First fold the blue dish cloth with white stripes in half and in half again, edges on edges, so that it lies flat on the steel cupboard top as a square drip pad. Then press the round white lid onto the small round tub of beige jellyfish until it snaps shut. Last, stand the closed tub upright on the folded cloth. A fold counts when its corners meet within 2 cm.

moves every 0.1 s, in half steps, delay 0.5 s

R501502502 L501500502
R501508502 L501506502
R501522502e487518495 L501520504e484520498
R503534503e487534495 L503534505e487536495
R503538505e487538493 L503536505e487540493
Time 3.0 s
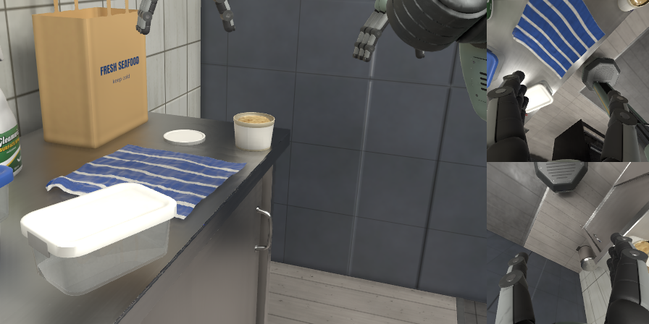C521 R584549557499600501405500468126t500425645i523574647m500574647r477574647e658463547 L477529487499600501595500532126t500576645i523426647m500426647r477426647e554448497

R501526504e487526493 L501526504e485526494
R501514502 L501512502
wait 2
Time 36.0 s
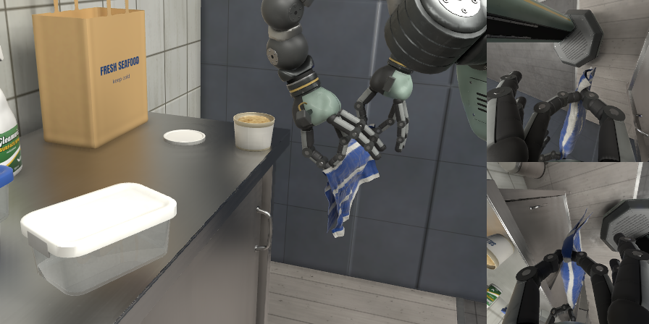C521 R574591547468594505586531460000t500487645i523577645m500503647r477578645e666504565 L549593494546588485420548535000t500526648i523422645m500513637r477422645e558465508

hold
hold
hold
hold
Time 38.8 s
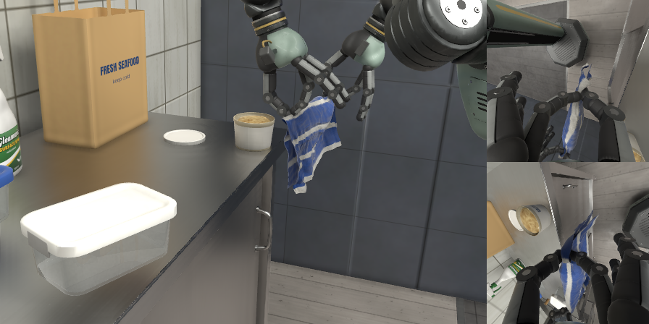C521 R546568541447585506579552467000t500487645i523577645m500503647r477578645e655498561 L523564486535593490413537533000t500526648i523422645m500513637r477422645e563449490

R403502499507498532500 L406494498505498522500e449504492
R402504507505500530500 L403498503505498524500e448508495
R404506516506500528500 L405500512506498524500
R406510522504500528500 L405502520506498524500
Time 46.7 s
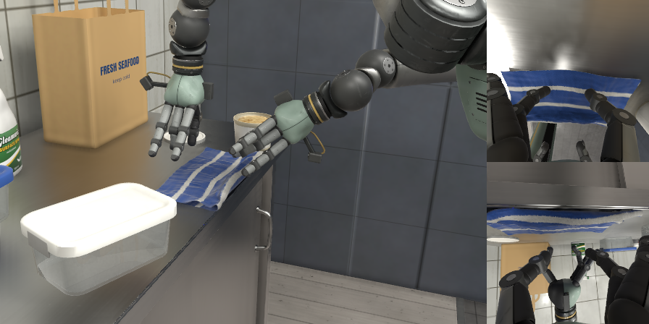C521 R502591504414550511488500401054t500463645i523602629m500535647r477602629e630553545 L474594513495600501529500596055t500537645i523399631m500464647r477399631e541479514

R492532508501494515500 L511524505
R494520507502498509500 L509516504
R499516504 L508514502
R499514504 L503512503
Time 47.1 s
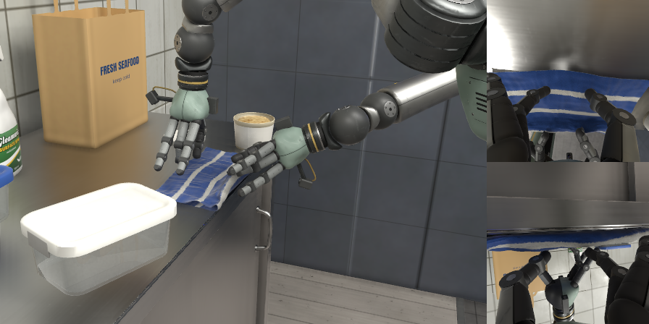C521 R499602506406535504496501400054t500463645i523602629m500535647r477602629e631557544 L476602515496600502530499595055t500537645i523399631m500464647r477399631e540484516

hold
Lt500501500
hold
hold
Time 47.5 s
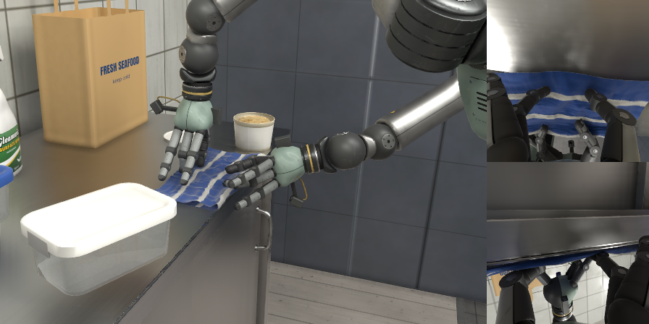C521 R497606507403525502499502400054t500463645i523602629m500535647r477602629e631561541 L478605516495600502530499595055t500537645i523399631m500464646r477399631e541486517

Rt500502500m500497500 Lt500497500i500498498m500503500r500498498
R501512504t500505500m500495500 L501510504498502500500t500495500m500505500
hold
Rt500505500m500495500 L501512502t500495500
Rt500505500m500495500 Lm500504500
Rt500505500m500495500 Lt500496501m500504501
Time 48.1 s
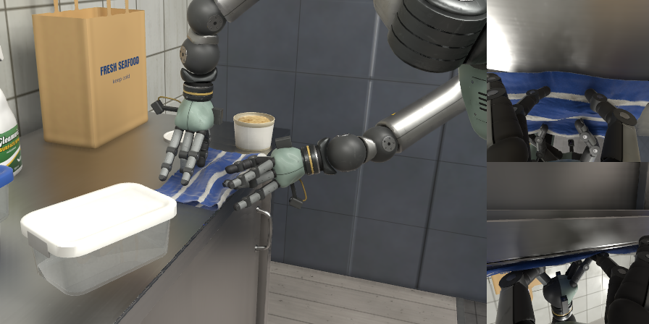C521 R497606507403525502499502400054t500463645i523602629m500535647r477602629e631561541 L478605516495600502530499595055t500537645i523399631m500464646r477399631e540486517

Rt500505500m500495500 L502510500t500496501m500504501
Rt500505500m500495500 Lt500496501m500504501
Rt500505500m500495500 Lt500495500m500504500
Rt500505500m500495500 Lt500495500m500505500
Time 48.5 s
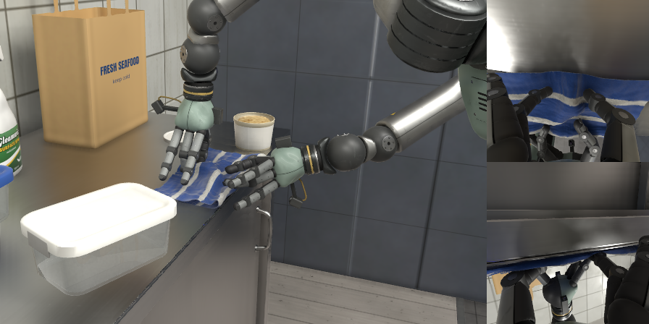C521 R497606508403525502499503400046t500467645i523602629m500530647r477602629e631561541 L478605516495600502531500595048t500533645i523400631m500468646r477400631e541486518

Rt500505500m500494500 Lt500494500
Rt500505500m500494500 Lm500504500
R500514500t500505500m500494500 Lt500495500m500504501
Rt500506500m500494500 Lt500495500m500504501
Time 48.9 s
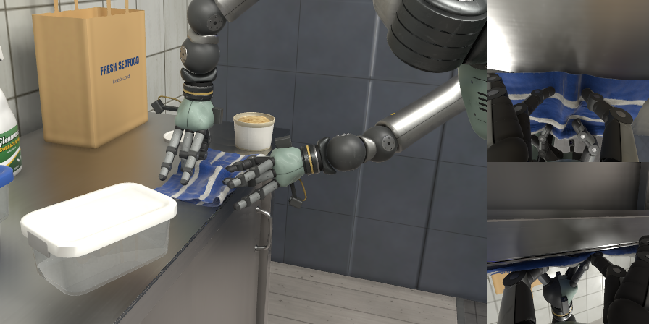C521 R497606508403525502499503400038t500470645i523602629m500526647r477602629e631561541 L478605516495600502531499595040t500530645i523400631m500473646r477400631e541486518

R502514500t500506500m500494500 Lt500495500m500504500
Rt500506500m500494500 Lt500495500m500505500
Rt500506499m500494499 Lt500495500m500504500
Rt500507499m500494499 Lt500496500m500504500
